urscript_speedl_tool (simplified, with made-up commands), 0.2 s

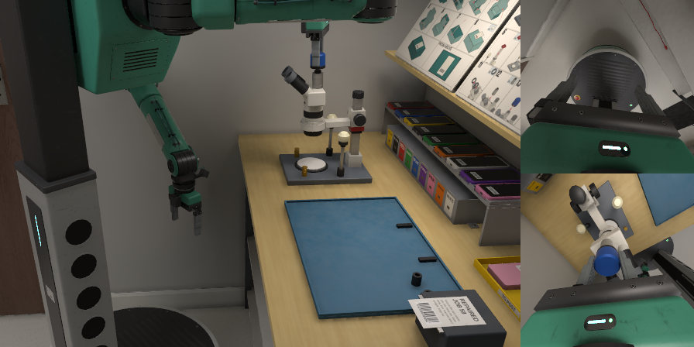R 171 339 1483, 5 100 1, -28 2 -96, 43. L -221 843 1399, 0 100 0, 68 0 -73, 110. Base. Camera 1494, 1 43 90, 100 -2 0

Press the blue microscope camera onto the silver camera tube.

right: speedl(in_tool([0.000, 0.000, 0.000, 0.00, 0.00, 0.00]), a=5)
right: rq_move(179)
left: speedl(in_tool([0.000, 0.000, 0.000, 0.00, 0.00, 0.00]), a=5)
left: rq_move(0)
set_base([0.000, 0.000, 0.00])
